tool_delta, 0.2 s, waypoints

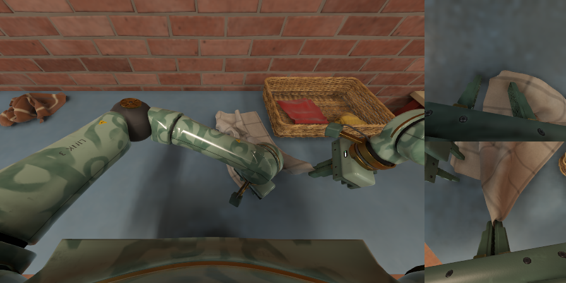R 295 387 154, -23 97 9, 41 1 91, 3. L 125 483 148, 11 99 8, -59 0 81, 47. Base. Head 0 56. Camera 497, 0 83 56, 100 0 0

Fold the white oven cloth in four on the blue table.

R500500500500500500498 L500501501500500500490 B500500500
